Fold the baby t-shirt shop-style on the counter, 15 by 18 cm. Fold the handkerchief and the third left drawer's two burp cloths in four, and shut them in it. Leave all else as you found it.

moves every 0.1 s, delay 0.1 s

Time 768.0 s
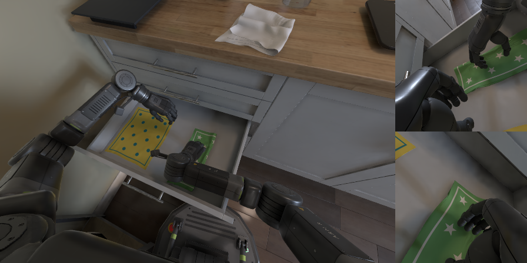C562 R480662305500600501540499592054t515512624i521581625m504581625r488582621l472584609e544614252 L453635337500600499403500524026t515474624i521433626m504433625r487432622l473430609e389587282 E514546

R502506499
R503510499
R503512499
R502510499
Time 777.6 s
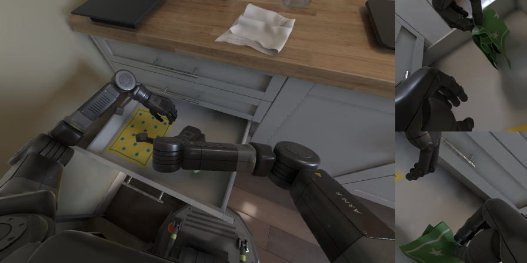C562 R481630305500600500540500592001t511534625i518549625m504551626r488548622l472549609e549594274 L453635336500600499403500524026t515474624i521433626m504433625r487432622l473430609e389587282 E514546

hold
hold
R501499500
hold
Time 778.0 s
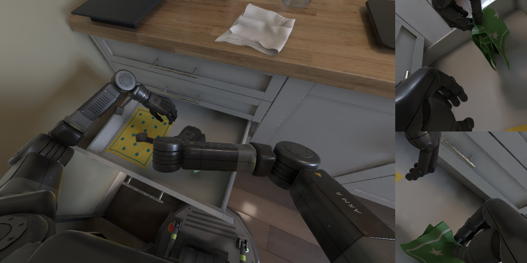C562 R481629305500600500540500592001t511534625i518549625m504551626r488548622l472549609e549594274 L453635336500600499403500524026t515474624i521433626m504433625r487432622l473430609e389587282 E514546

hold
hold
hold
hold
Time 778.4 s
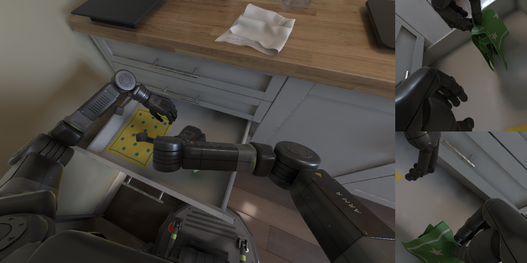C562 R481629305500600500540500592001t511534625i518549625m504551626r488548622l472549609e549594274 L453635336500600499403500524026t515474624i521433626m504433625r487432622l473430609e389587282 E514546

hold
hold
hold
hold
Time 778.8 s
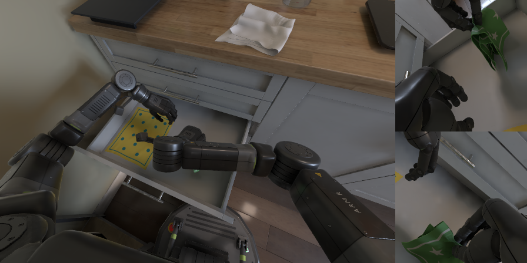C562 R481629305500600500540500592001t511534625i518549625m504551626r488548622l472549609e549594274 L453635336500600499403500524026t515474624i521433626m504433625r487432622l473430609e389587282 E514546

hold
hold
hold
hold
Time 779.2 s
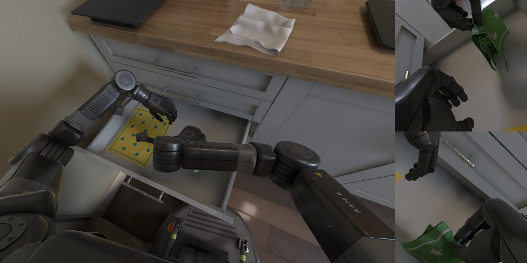C562 R481629305500600500540500592001t511534625i518549625m504551626r488548622l472549609e549594274 L453635336500600499403500524026t515474624i521433626m504433625r487432622l473430609e389587282 E514546

hold
hold
hold
hold
hold
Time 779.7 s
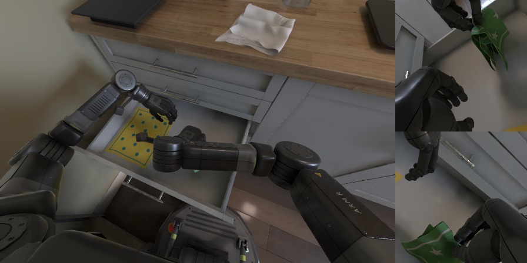C562 R481629305500600500540500592001t511534625i518549625m504551626r488548622l472549609e549594274 L453635336500600499403500524026t515474624i521433626m504433625r487432622l473430609e389587282 E514546

hold
hold
R501498498500498500500e503496502
R502498497500496500500e506492505
R504498496500493499500e509488508
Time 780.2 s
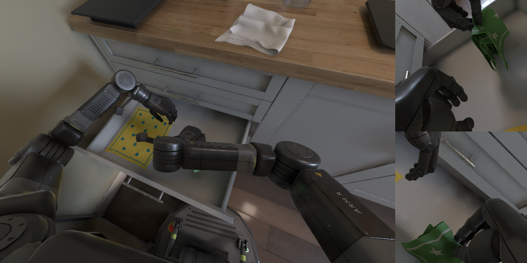C562 R481629305500600500539500592001t511534625i518549625m504551626r488548622l472549609e550593275 L453635337500600499403500524026t515474624i521433626m504433625r487432622l473430609e389587282 E514546

R505498495500490498500e511490507
R505498494500488498500e512492505
R505498493500488498500
R505498492500487497500
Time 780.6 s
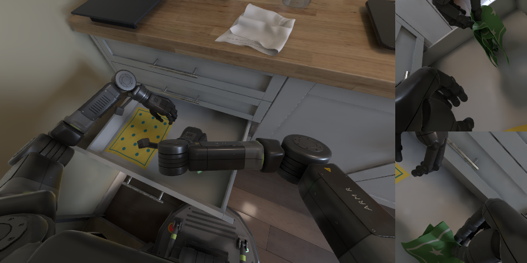C562 R483629303503600500525499597001t512534625i518549625m504551626r488548622l472549609e555589277 L453635336500600499403500524026t515474624i521433626m504433625r487432622l473430609e389587282 E514546

R506498492500487497500
R505498492500487497500
R505498493500487498500
R505498492500487498500
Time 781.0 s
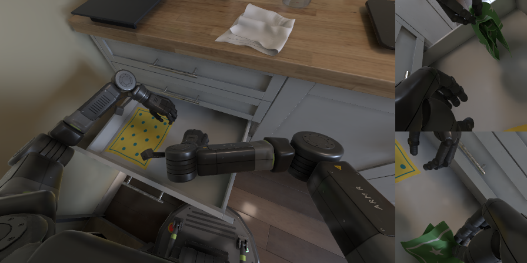C562 R485629300507600501508499600001t512534625i518549625m504551626r488548622l472549609e560587277 L453635336500600499403500524026t515474624i521433626m504433625r487432622l473430609e389587282 E514546

R506498492500487498500
R505498492500487497500e512491503
R505499492500487497500e512490503
R505499491500486497500
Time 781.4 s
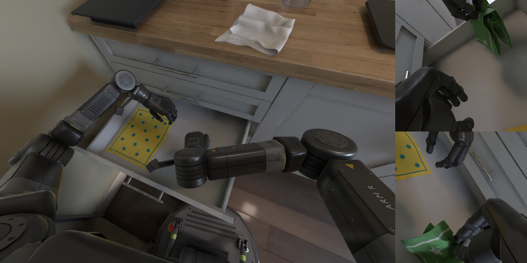C562 R487628297510599502489499599001t512534625i518549625m504551626r488548622l472549609e565584278 L453635336500600499403500524026t515474624i521433626m504433625r487432622l473430609e388587282 E514546

R505499491500487498500
R505499491501487497500e511500498
R505499491502488496500e508500498
R505499491503488495500
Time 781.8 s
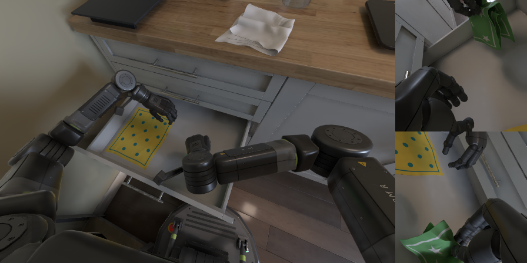C562 R489628294514599505471499596001t512534625i518549625m504551626r488548622l472549609e569583278 L453635336500600499403500524026t515474624i521433626m504433625r487432622l473430609e388587282 E514546

R505499491504489495500
R504500490504489495500
R504500489504488494500
R505499489504488494500
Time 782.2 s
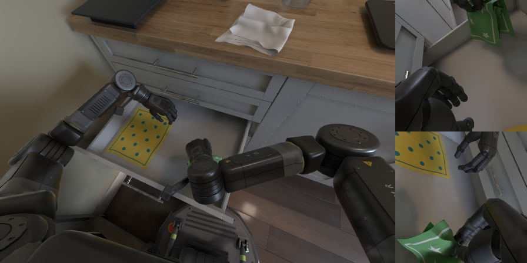C562 R491629291519597513456497590001t513534625i518550625m504551626r488548622l472549609e570581278 L453635337500600499403500524026t515474624i521433626m504433625r487432622l473430609e388587282 E514546

R505499490504488495500
R505500489504489495500
R504501489504489495500
R504500489504489494500e500491504
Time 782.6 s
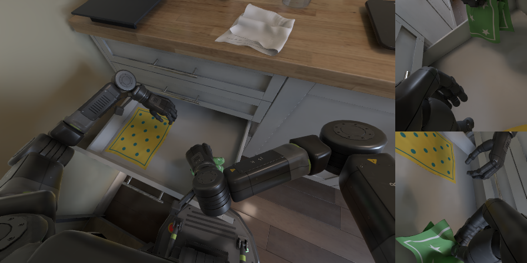C562 R493629287524595521443496582001t513534625i518550625m504551626r488548622l472549609e572579279 L453635337500600499403500524026t515474624i521433626m504433625r487432622l473430609e388587282 E514546

R504500489505488494500e500490504
R504500488504488495500e500491504
R504501488504488495500
R505501488504489495500
